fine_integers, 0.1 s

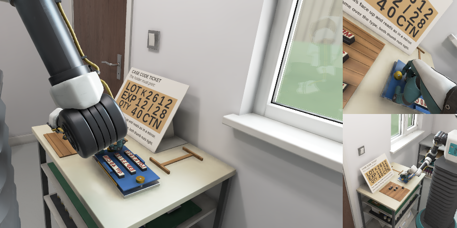R 213 -435 26, -1 0 -100, 3 -100 0, 20, tips 16 22 106, 17 72 108, 7 43 74, -10 41 64, -21 39 60. Base. Camera -512 -194 458, 78 -53 -33, -52 -85 11
21267,-43518,2568,-31412,-441,110,2039,1650,2245,10600,1652,7232,10796,665,4335,7388,-972,4081,6399,-2141,3929,5954,0,0,0

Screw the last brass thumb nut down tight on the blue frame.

21245,-43517,2528,-31117,-4420,17,2021,1651,2274,10605,1674,7163,10819,666,4339,7405,-973,4095,6530,-2115,3932,5965,-3,0,0
